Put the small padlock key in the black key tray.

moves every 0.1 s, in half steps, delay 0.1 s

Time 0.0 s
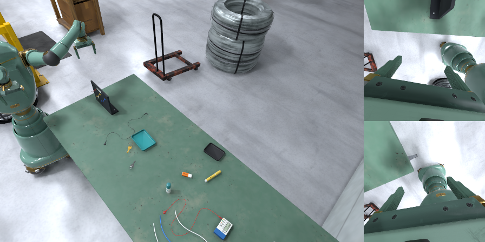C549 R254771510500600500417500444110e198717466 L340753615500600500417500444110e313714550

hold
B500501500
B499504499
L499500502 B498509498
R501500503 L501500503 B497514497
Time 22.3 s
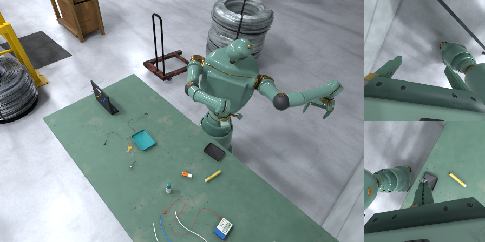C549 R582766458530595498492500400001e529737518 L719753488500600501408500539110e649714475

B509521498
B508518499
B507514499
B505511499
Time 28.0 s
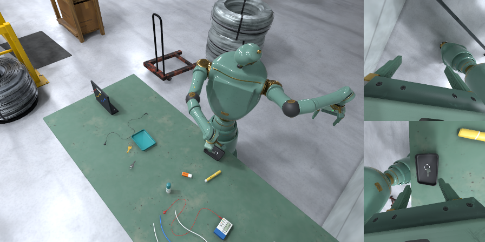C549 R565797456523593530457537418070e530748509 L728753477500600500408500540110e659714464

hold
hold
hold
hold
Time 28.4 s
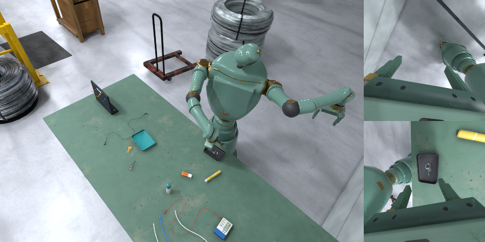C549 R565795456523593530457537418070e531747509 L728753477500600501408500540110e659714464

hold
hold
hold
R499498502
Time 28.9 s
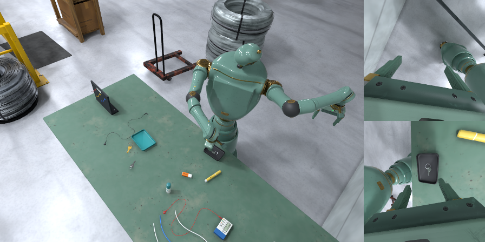C549 R565795456523593530457537418070e531747509 L728753477500600500408500540110e659714464

done
